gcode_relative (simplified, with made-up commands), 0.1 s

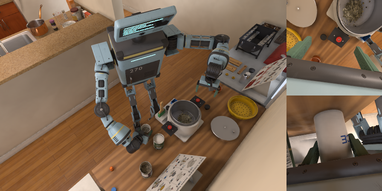R 425 -110 57, -60 65 -47, -74 -68 0, 67. L 441 319 311, 0 0 -100, -71 -71 0, 107. Base. Camera 982 -256 1209, -60 16 -79, 34 94 -7

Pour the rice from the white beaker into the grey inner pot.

T1 G91 G1 X0.3 Y0.1 Z2.8 A0.0 B0.0 C0.0 S63.9
